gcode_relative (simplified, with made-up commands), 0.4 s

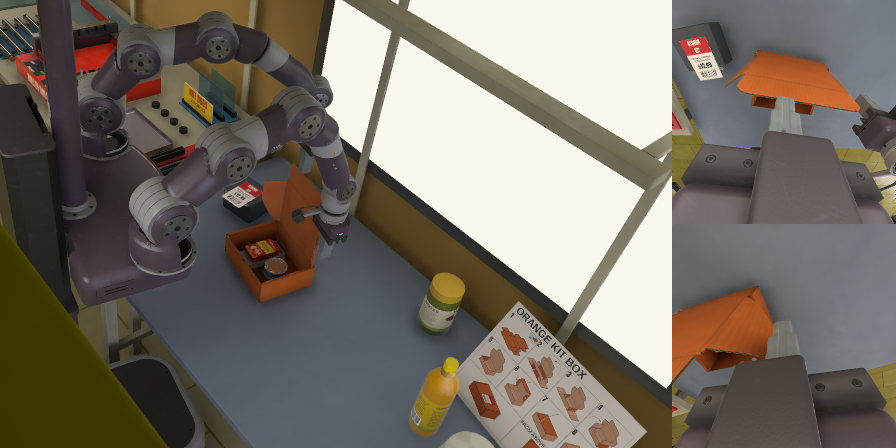R 496 -158 190, 1 1 -100, -9 -100 -1, 0. L 522 25 318, 1 0 -100, 2 -100 0, 0. Base. Camera -300 -1107 1358, 49 58 -65, 84 -52 17

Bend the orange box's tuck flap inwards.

T2 G91 G1 X-5.7 Y0.7 Z-15.4
